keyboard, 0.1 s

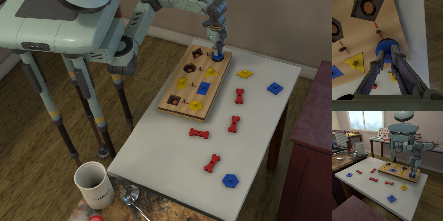R 97 1412 1482, 0 100 0, 73 0 69, 13. Base. Camera 1501, -8 78 63, 99 10 0

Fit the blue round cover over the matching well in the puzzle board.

> f5 x5
